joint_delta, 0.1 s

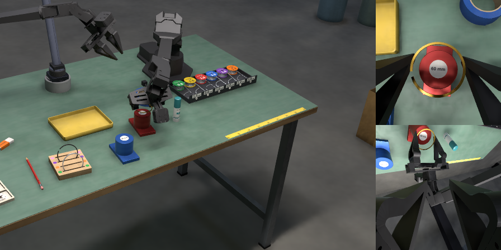R joints 66 26 55 -14 56 53, 347 80 282, 46 55 -70, -40 83 39, 30. L joints 35 46 52 20 111 32, 394 154 83, -58 2 -81, 9 100 -3, 65. Camera 1845 -703 1089, -68 50 -54, 55 83 8

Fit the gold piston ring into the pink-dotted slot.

R498511491502497498500 L482463560538450503498
